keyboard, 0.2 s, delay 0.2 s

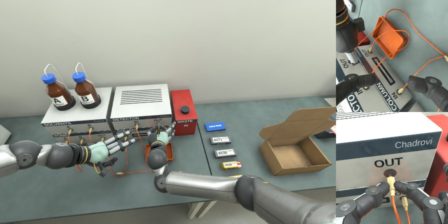R -46 655 474, -3 40 92, 100 1 3, 4, tips 0 -12 143, 23 79 145, 0 9 146, -23 78 145. L -198 615 309, 56 73 39, -60 68 -42, 40, tips 0 30 129, 23 -103 129, 0 -28 131, -23 -102 129. Base. Camera 798, 0 75 66, 100 0 0

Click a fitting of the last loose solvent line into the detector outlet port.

R> a1 r1 w6 x4 index 0 -1 0
